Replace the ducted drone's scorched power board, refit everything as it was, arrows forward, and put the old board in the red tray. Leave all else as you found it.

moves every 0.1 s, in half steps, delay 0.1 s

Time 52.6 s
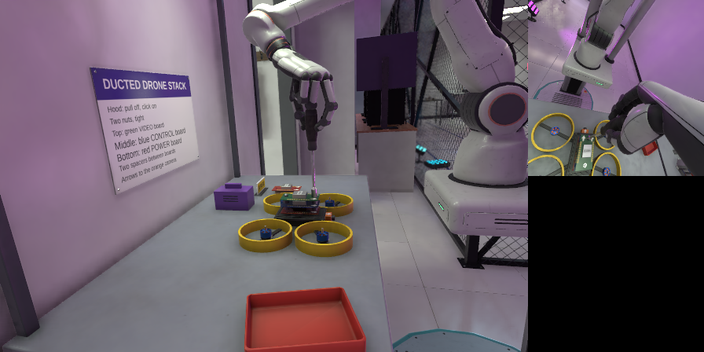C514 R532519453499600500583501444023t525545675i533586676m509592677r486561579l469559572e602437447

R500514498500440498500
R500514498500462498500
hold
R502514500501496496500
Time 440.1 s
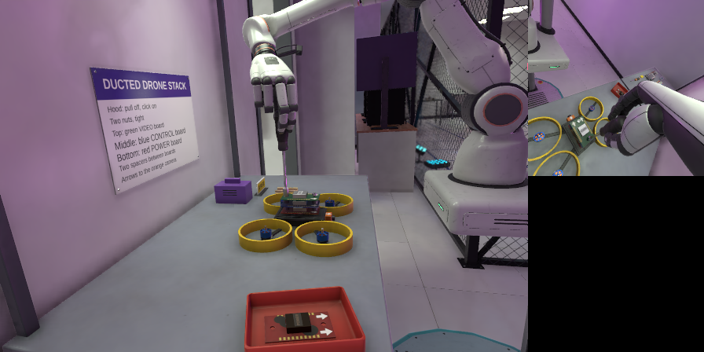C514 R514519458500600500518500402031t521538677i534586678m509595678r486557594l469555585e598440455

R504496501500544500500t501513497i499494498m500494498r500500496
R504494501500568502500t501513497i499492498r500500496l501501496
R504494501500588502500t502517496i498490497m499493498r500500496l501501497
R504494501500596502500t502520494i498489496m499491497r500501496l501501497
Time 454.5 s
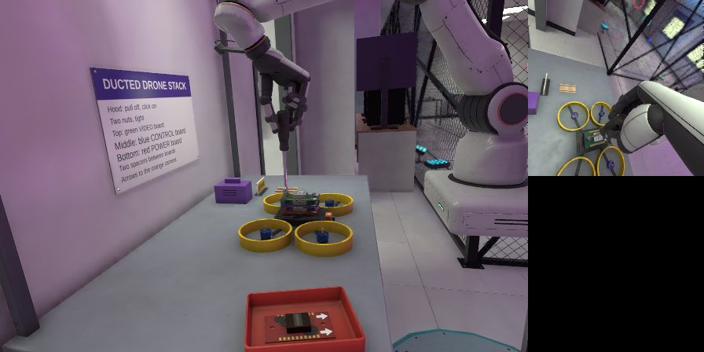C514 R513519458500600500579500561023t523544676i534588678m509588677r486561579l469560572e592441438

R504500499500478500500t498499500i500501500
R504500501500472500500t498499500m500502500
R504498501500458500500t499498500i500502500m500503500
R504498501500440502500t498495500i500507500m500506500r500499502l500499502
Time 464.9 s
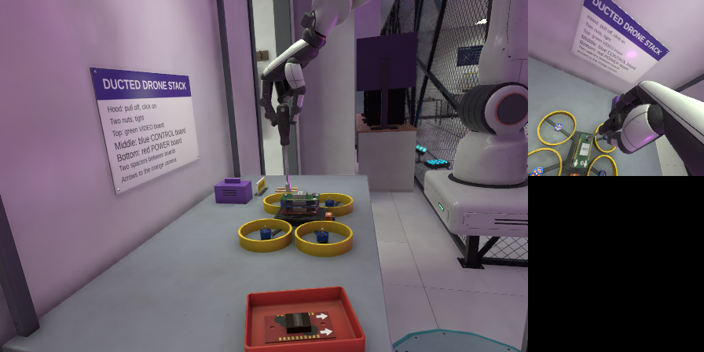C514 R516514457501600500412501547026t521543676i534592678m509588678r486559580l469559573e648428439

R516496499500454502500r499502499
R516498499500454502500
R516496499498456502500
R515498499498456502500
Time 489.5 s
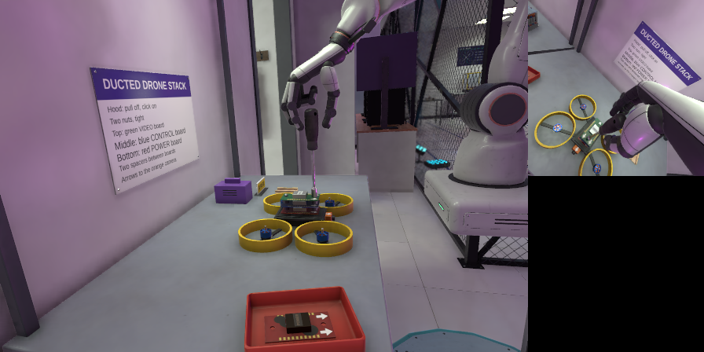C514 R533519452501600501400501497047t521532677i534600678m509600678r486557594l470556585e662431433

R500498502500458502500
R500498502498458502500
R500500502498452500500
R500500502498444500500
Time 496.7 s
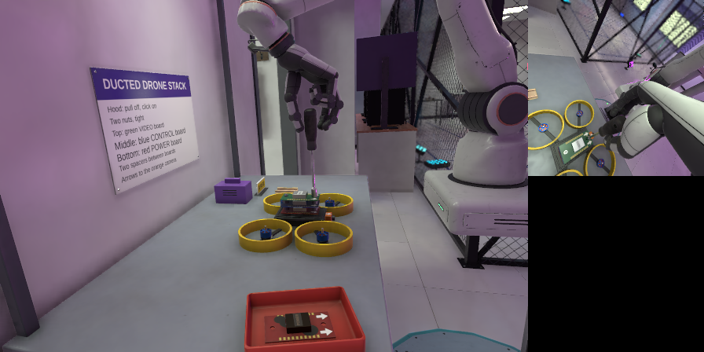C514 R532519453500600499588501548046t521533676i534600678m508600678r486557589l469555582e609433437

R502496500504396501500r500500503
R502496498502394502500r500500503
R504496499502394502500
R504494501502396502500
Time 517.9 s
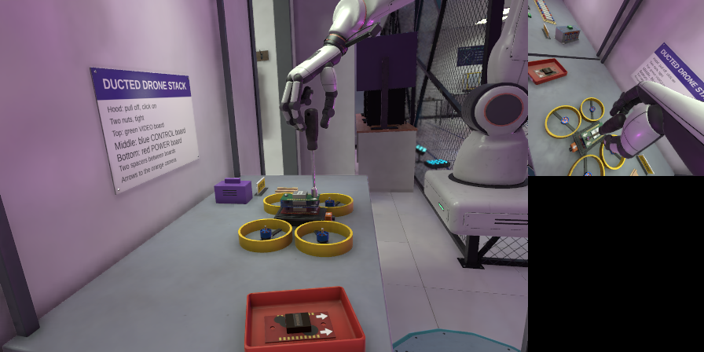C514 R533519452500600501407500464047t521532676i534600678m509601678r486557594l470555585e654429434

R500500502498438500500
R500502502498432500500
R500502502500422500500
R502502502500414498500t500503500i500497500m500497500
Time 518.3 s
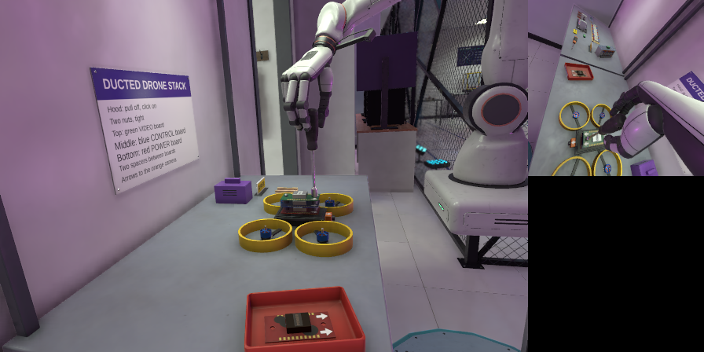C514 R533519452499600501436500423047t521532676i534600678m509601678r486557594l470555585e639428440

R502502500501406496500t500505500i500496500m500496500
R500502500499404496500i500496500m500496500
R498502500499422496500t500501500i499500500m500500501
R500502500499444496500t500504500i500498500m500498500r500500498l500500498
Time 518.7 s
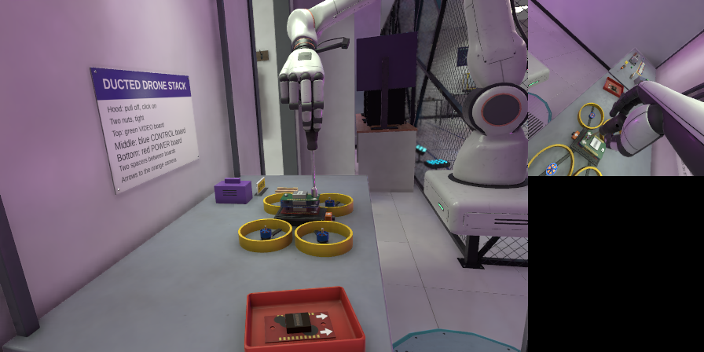C514 R533519453498600500499500400038t521537676i534596678m509597678r486557594l470555585e620430448

R502500500501468496500t500501500r500499500l501500500
R502498500500484498500t500504500i500496500m500494500r500500501l500500501
Rt500504500i500496500l500500501
Ri500496500m500495500
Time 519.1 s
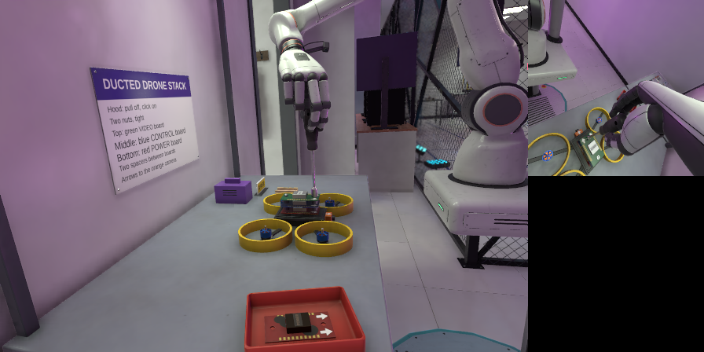C514 R533519453499600500521500402033t521539676i533594678m509593678r486557594l470555585e615432449

R502500500500500498500t500504500i500496500m500495500
Rt500499500i500501500m500494500
R502500500500504500500t500505499i500498500m500498499r500500499l500500499
R504500501500524500500t501512497i499495499m500496498r500500496l501501497
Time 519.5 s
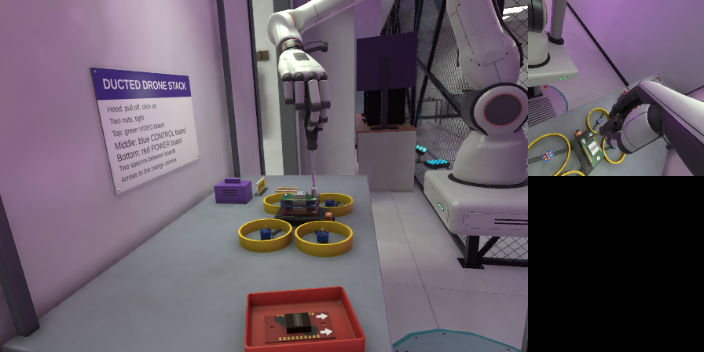C514 R533519453500600500521500402029t521540677i534592678m509589679r486557594l470555585e615432449

R504498501500550500500t501514496l501501496
R506496501500576500500t501510497r500500496l501501496
R504496501500594502500t501512497i499495498m499495497r500500496l501501496
R504496501499596504500t501513497i499494498m499494497r500500496
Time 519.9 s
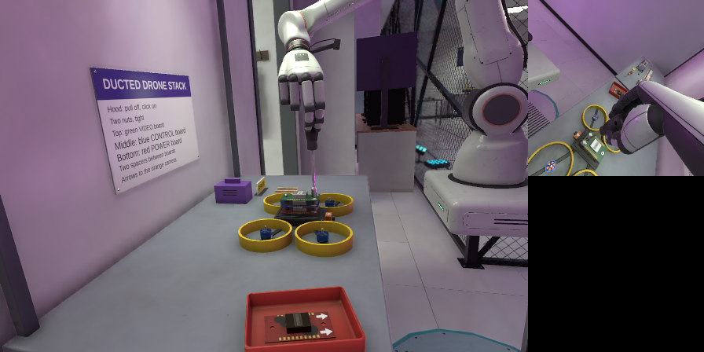C514 R533519453501600501478501403027t521542676i533591678m509590678r486557589l470557580e628429445

R504494499499592504500t501515496i499493498m500493497r500500496l500501497
R504494499499584504500t501516496r499501496l500500497
R502494498501572504500i499492498m500492498r499501496l500501497
R502494500502568502500r500501496l500501497
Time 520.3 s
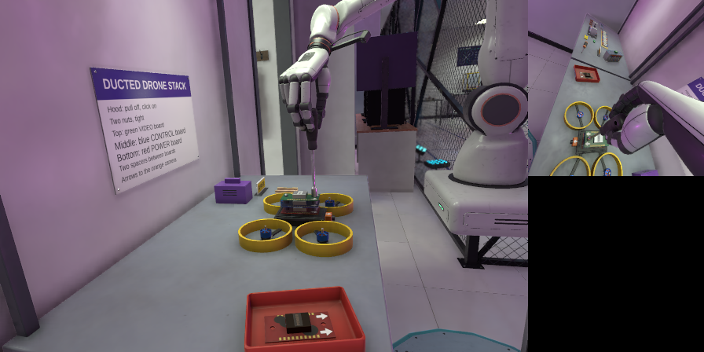C514 R533519452501600499423501436026t521543676i534591678m509590677r486558584l470557576e647428436

R502494500502562502500
R502496498502554502500r500501497l500501497
R502496498502546502500
R502496498502542502500m500492497r499502498
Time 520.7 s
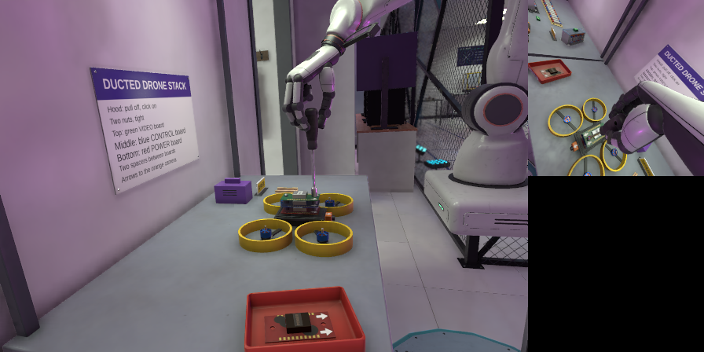C514 R533519452501600500403501475026t521543676i534591678m509589678r486559581l469559573e658430433

R502496500500544502500
R500498498500544500500
R500498498502542500500
R500498500502540500500
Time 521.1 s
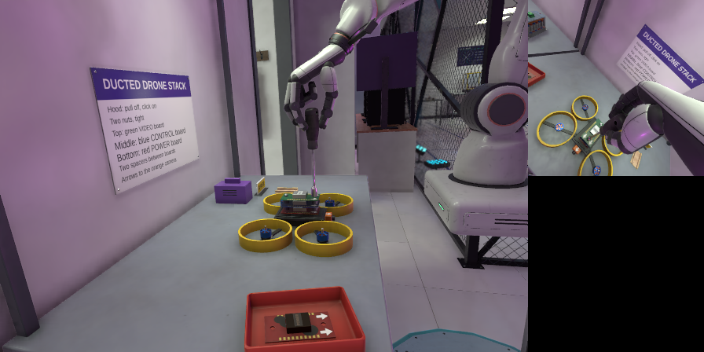C514 R533519452500600499400500508026t521543676i534591678m509589678r486560579l469559572e665431434

R502498500500540500500
R500498500500542500500
R500498498502542498500
R500498500502548498500
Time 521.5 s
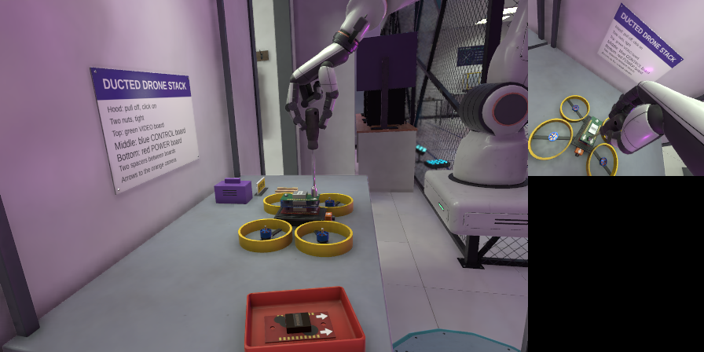C514 R533519452499600499407500538026t521543676i534591678m509589678r486560579l469559572e666431438

R500500500500554498500
R500500500500558498500
R500500500502562498500
R500500500500578498500
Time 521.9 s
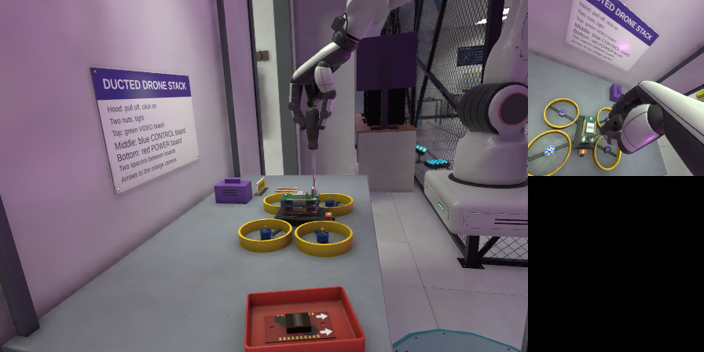C514 R533519452499600499431500572026t521543676i534591678m509589678r486560579l469559572e658429441

R500500500499594496500
R498502500499606496500
R498502498501608496500
R500502498499608496500
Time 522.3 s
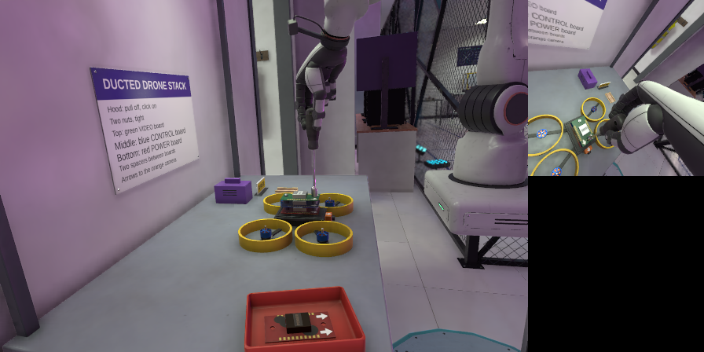C514 R533518453498600500495500600026t521543676i534591678m509589678r486560579l469559572e635428438

R500504500499608496500
R500504502497608495500
R502502502497608495500
R502502502496610497500
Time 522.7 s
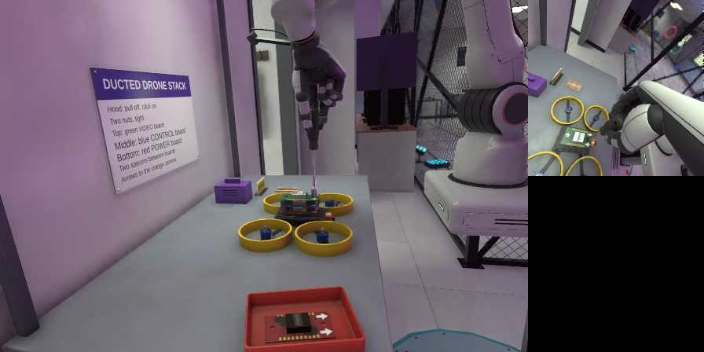C514 R532518453498600501570501572026t521543676i534591678m509589678r486560579l469559572e611432436

R502502500496608497500
R502502500496608497500
R502502502496608499500
R504500503494602499500
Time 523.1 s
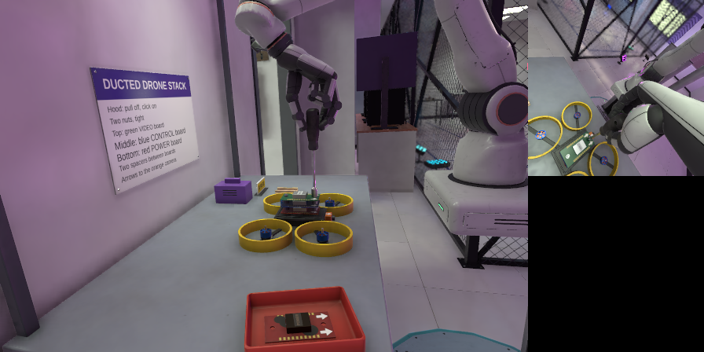C514 R532518453500600502600500498026t521543676i534591678m509589678r486560579l469559572e600437442

R506500501494598501500
R504500501496582501500
R502500500496564501500t502515496i499493498m499493497r500501500
R502500500498536502500t501507499i500497499m500497499
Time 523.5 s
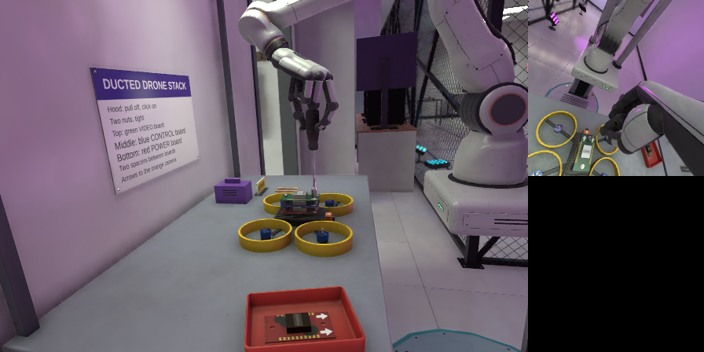C514 R533519453501600501577500436026t520543676i534590678m509590678r486560579l469559572e603436448

R502500500498508502500t501500500i500501500m500499500r500499500
R502500498498486502500t501499500m500501500r500499500
R502500498498474502500t501498500i500502500m500501500
R502500498500462502500t501498500i500502500m500502500
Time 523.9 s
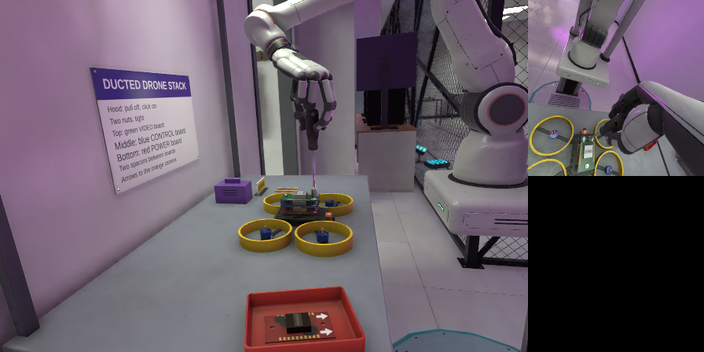C514 R533519453500600500575500434029t520541676i534592678m509591678r486559580l469559572e603436448

R502500498500448500500t500496500i500504500m500504500
R502500498500428500500t500492500i500508500m500510500r500500505l501498505
R502500498500408500500t500494500m500508500r500499505l500498504
R502500498502398500500t501496500r500498510l501497508
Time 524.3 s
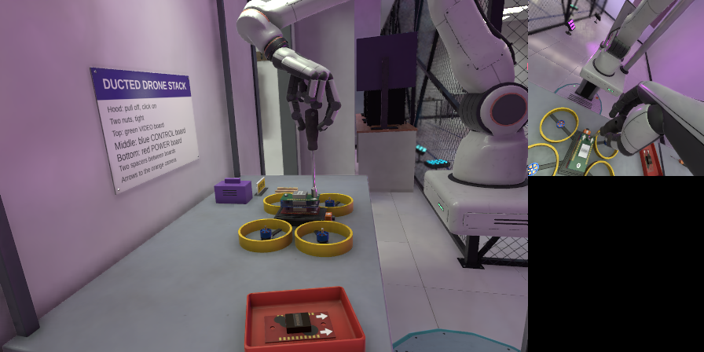C514 R533519453499600499597501474042t520535676i534598678m509598678r486559582l469558574e601437443

R502500498502396498500l500499504
R502498498502396498500r500500505
R502498498502396500500r500500503l500500502
R504496499502396500500r500500503
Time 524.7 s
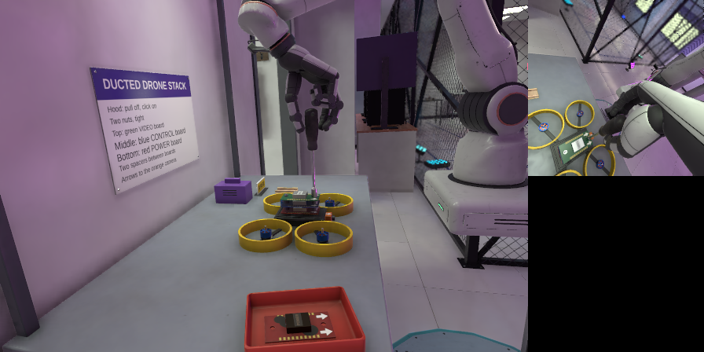C514 R532519453500600499587501550047t521533676i534601678m509600678r486558590l469556580e609433437

R504496499504396501500l501500502
R504496499502396502500r500500502l501500502
R504496499502398502500l501500502
R504496501502394502500l500500502
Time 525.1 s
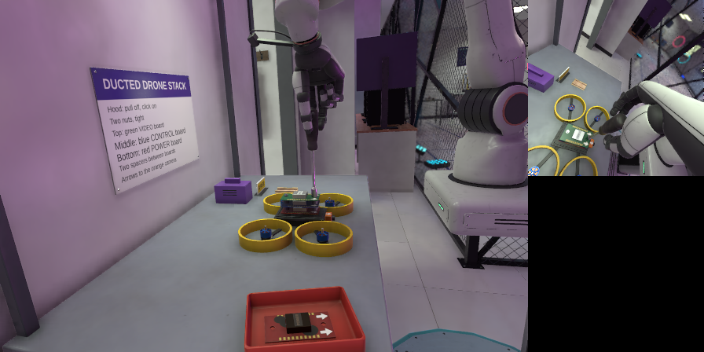C514 R532519452500600500526500597047t521533676i534601678m509600678r486557593l470556582e630428437

R504496501500396502500l500499502
R504496501500394502500
R502496500499396504500
R504494501499410504500
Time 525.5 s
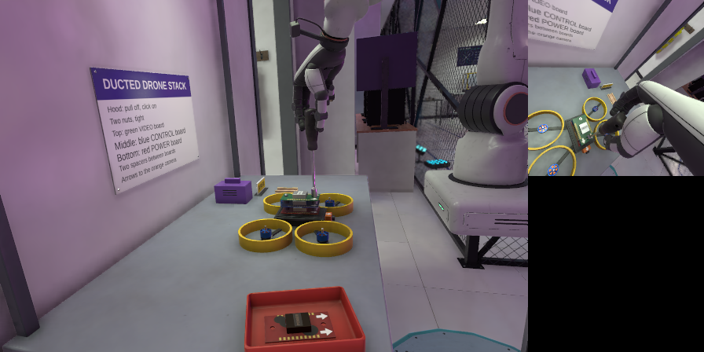C514 R533519452502600500450501586047t521533676i534601678m509600678r486557594l470555585e654429441

R504494503501432504500
R502496502499444504500
R502498502499448504500
R502498502499452504500
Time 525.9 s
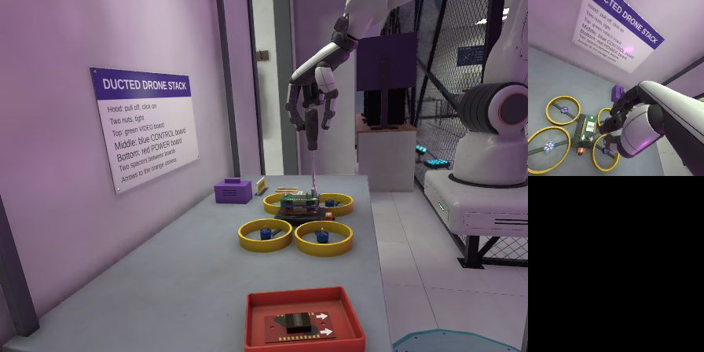C514 R533519452501600500413501550047t521533676i534601678m509601678r486557594l470555585e664431439

R502498502499456504500
R499496504498458502500
R499496504498458502500
R500498502498460502500
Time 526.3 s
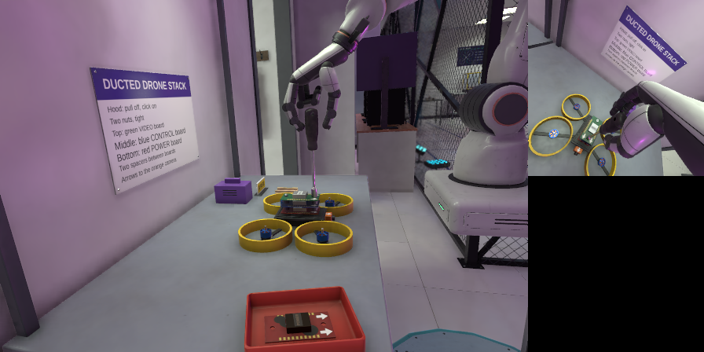C514 R533519452501600501402501518047t521533676i534601678m509601678r486557594l470555585e665431435

R500500502500458502500
R500498502500458502500
R500498502498458502500
R500498502498458502500
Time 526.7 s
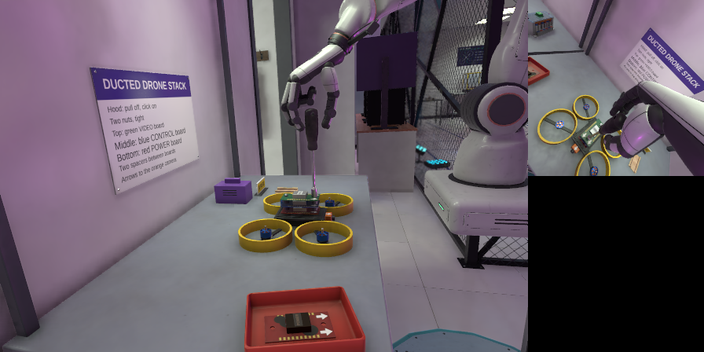C514 R533519452500600501400500490047t521533676i534601678m509600678r486557594l470555585e662430433

R499498504498456502500
R500500502498450500500
R500500502498442500500
R500500502498438500500
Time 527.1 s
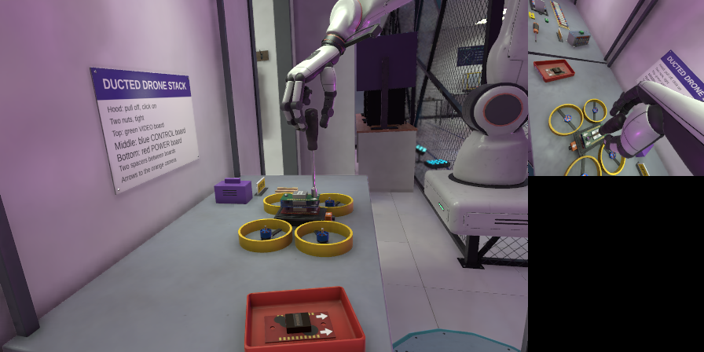C514 R533519452500600501413500451047t521533676i534601678m509601678r486557594l470555585e650428435

R500500502500430500500
R500500502500420498500
R500502502498414498500t500504500i500496500m500495500
R500502502498406498500
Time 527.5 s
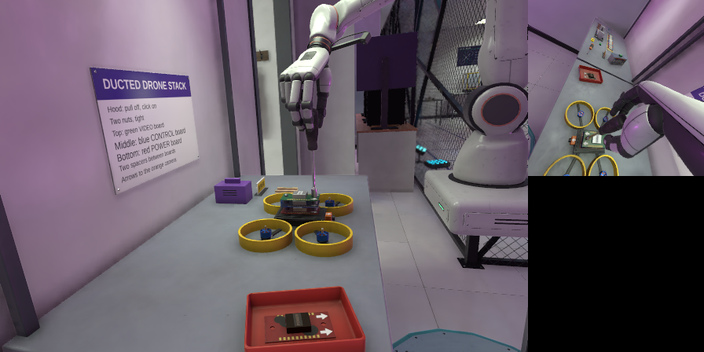C514 R533518452499600501452501413047t521533676i534600678m509600678r486557594l470555585e633428443

R500502500498406498500t500504500i500495500
R500502500499426496500i499499500m500498499
R500500500501448496500t500499500i500499500m500498500
R502500500501470496500t500504500i500496500m500495500
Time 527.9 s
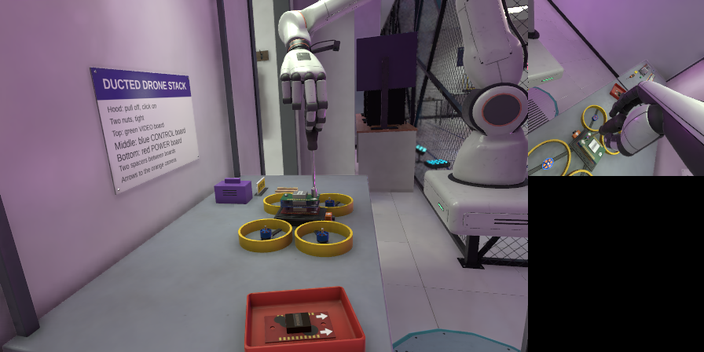C514 R533519453498600500511500401037t521537676i534596678m509595678r486557594l470555585e617431448

R502500500501486496500
Ri500495500m500495500
R502498500t500504500i500495500m500495500
Rt500504500i500495500m500495500
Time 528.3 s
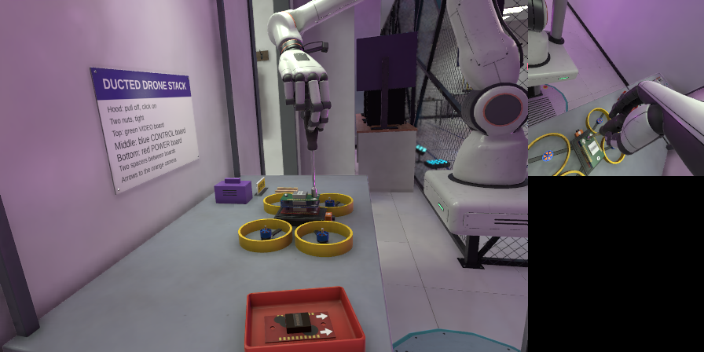C514 R533519453500600500521500402029t522541676i534591678m509590678r486557594l470555585e615432449

Rt500499500i500495500m500499500
R502498500500508500500t500507498i499497499m500497498r500500499l501500499
R502498500500528500500t501518495i498493497m499492496r500500496l501501497
R504498503500552500500t503530491i498489496m499487495l501501496
